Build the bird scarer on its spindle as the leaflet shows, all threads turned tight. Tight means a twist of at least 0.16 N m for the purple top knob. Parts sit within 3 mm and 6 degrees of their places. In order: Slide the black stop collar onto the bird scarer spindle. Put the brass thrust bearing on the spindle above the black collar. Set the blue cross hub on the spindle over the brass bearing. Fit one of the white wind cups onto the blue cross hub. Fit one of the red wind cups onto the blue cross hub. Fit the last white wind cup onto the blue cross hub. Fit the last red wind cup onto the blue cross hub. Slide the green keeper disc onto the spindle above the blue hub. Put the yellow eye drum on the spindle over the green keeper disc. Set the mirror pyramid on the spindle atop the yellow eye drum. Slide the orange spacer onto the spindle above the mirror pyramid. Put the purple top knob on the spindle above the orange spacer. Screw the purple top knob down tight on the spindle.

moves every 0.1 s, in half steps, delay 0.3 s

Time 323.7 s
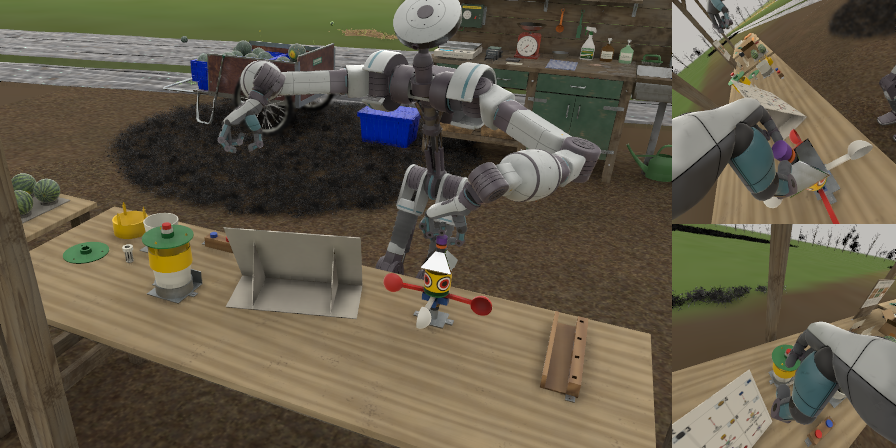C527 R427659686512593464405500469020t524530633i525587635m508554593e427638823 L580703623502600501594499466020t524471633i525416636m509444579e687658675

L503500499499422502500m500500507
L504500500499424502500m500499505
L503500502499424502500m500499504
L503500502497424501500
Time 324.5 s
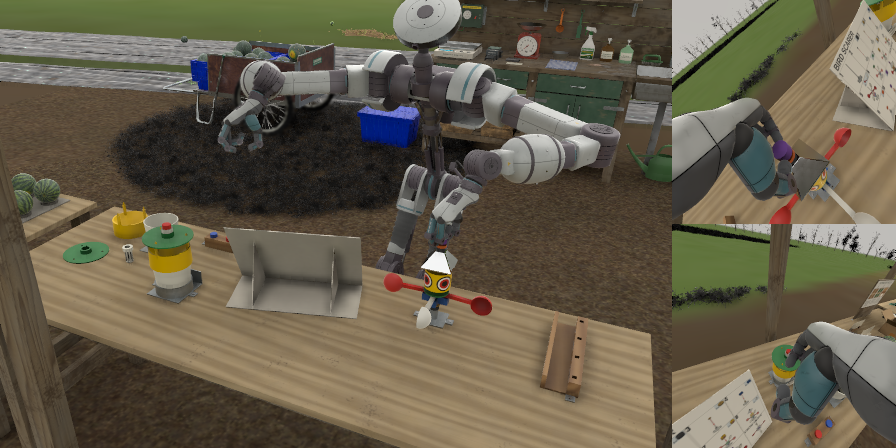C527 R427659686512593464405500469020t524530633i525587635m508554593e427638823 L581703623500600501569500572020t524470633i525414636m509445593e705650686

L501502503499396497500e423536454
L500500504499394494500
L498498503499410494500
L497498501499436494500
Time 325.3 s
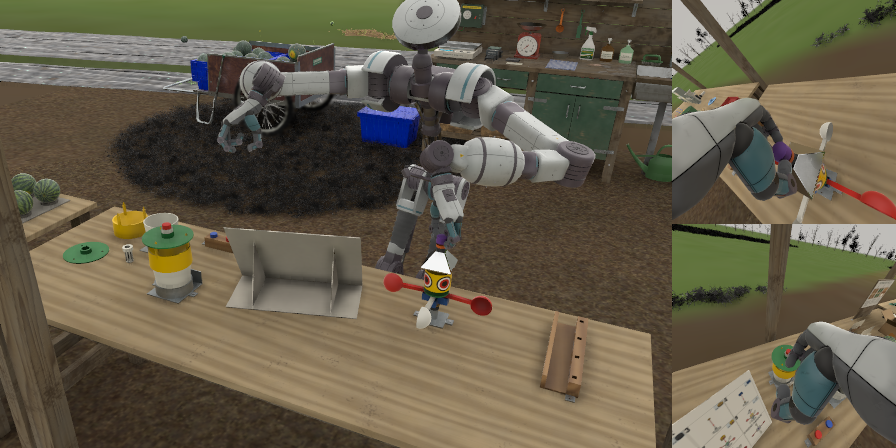C527 R427659686512593465405500469020t524530633i525587635m508554593e427638823 L581703624498600500458499591020t524470633i525414636m509445593e683661674

hold
hold
Li500501500
L500500500500502500500t500496500i500505500
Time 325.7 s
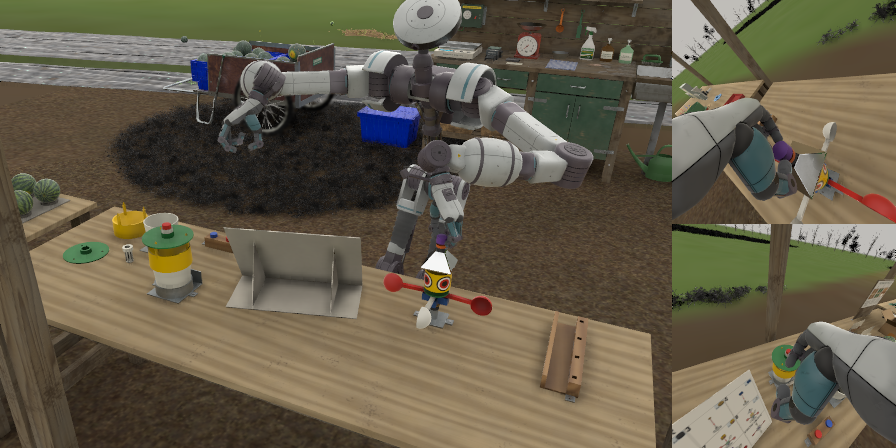C527 R427659686511593464405500469020t524530633i525587635m508554593e427639823 L581703624499600500457499590020t524470633i525414636m509445593e681662673

L500500500500504500500t500495500i501506500
L502500501500506500500i501506500
L501500498500522500500t500502500i501506500
L501500498500544500500t500501499i500502499e547476520
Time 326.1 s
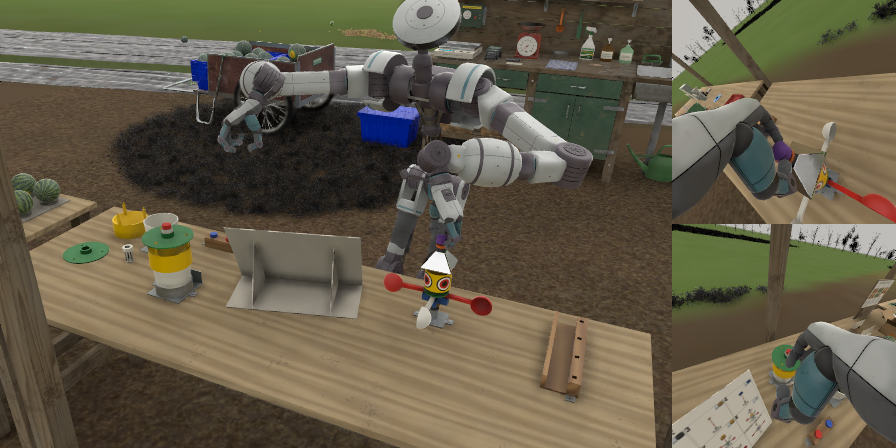C527 R427659686512593464405500469020t524530633i525587635m508554593e427639823 L581703624500600500458499591017t524468633i525417636m509445593e681662673

L502500497501576503500t500498498i500504497m500500497
L501500498501600503500t501493498i501505497m500501496
L501500498500606504500
L499498497500600504500t500493498i501506498m500500496e569460541
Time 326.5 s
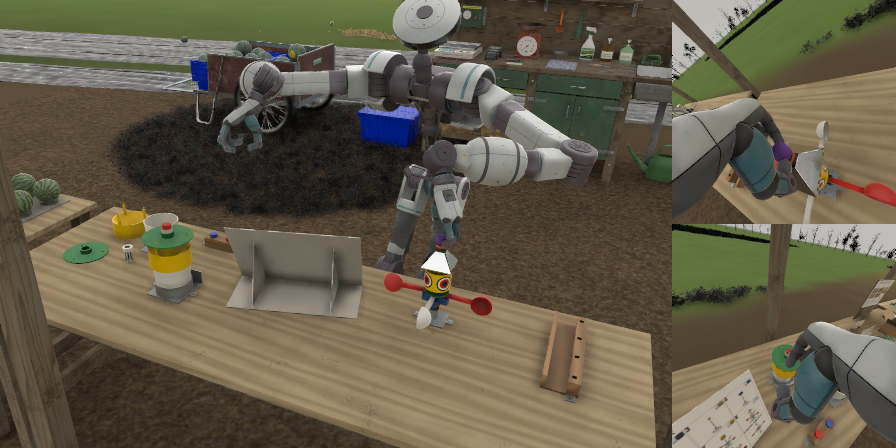C527 R427659686512593464405500469020t524530633i525587635m508554593e427638823 L581703624501600501478500598015t524468633i526420636m509445593e686660675

L499498497501590506500i501507498m500500496
L498498499501582506500m500500496
L498498499501578506500m500500496
L498498499501576506500e505492503
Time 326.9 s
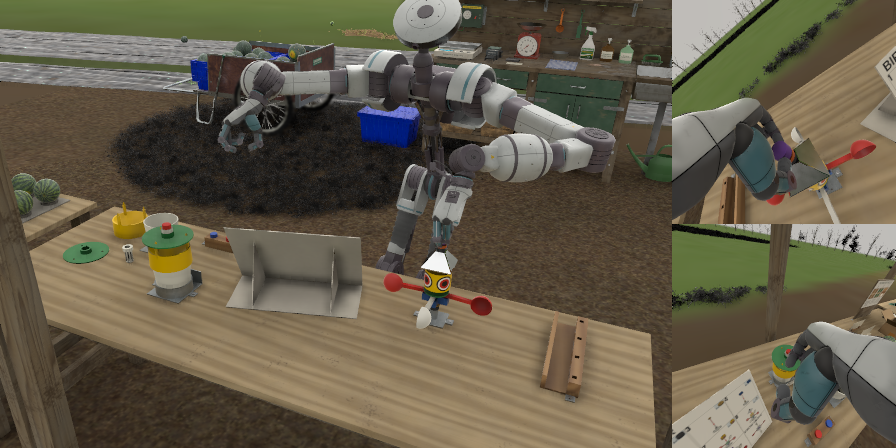C527 R427659686512593464405500469020t524530633i525587635m508554593e427638823 L581704623502600500548499588012t525466633i526420635m509446588e701652683

L497498498501574503500m500500496
L497498498501574503500
L497498498501578503500m500499497
L498498499503582502500
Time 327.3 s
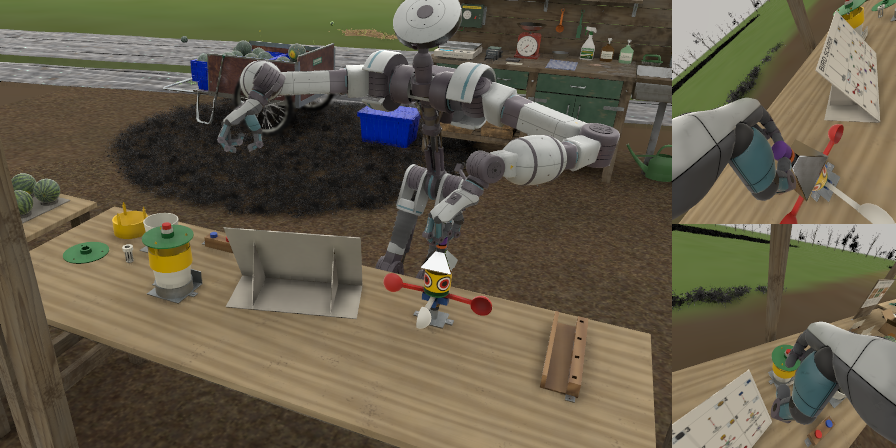C527 R427659686512593464405500469020t524530633i525587635m508554593e427638823 L581704623500600500587500550012t525465633i526420635m509446583e705649686

L497498501502586501500e445516463
L497498501502594501500
L496498502502606501500
L496498502503614499500e388524445
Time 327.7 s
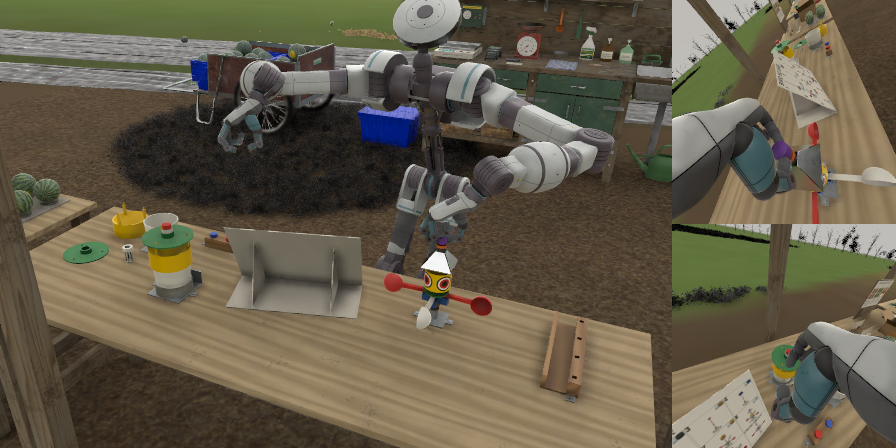C527 R427659686511593464405500469020t524530633i525587635m508554593e427638823 L580704623500600500600500497013t525465633i526420636m509445580e700653682

L496498502501618498500
L498498503501604498500
L498498503501582498500e416502468
L499498502500550496500
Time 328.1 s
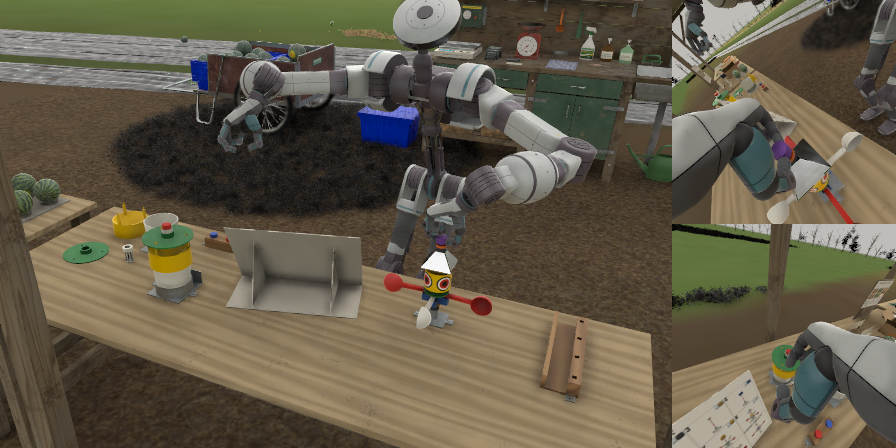C527 R427659686511593464405500469020t524530633i525587635m508554593e427638823 L579704623498600500571501430012t525465633i526420636m509445580e683657673

L501498503500524496500
hold
L500498500
Lt500495498m500499499
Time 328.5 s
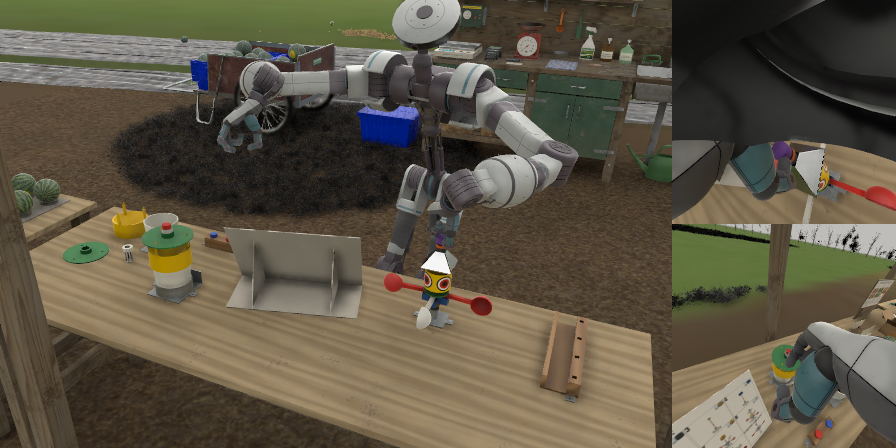C527 R427659686512593465405500469020t524530633i525587635m508554593e427638823 L579704624499600500529501404012t525465633i526420636m509445580e667658667

Lt500498499i501504498
L500498500500498500500t500501500i500501500m500501500
L500498500500484500500i500499500m500501501
L500498500500464500500t500501500
L501500498500434500500t500501500i500499500
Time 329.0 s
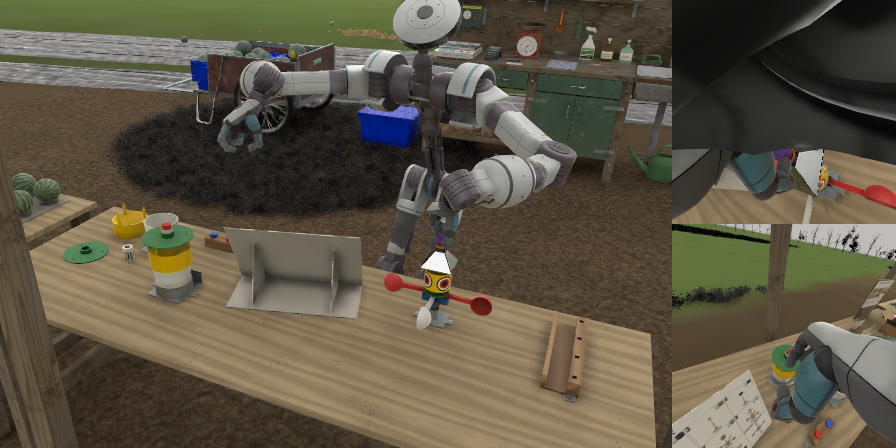C527 R427659686512593464405500469020t524530633i525587635m508554593e427638823 L579704624500600501528501404013t525465633i526420636m509444579e665658666

L504500498500406500500t500502500i500498500e592490534
L507498497500388500500t500504499i499496499
L507498497500384500500t500504500i499496500
L504500500499390502500t500502500i499497500m500500501
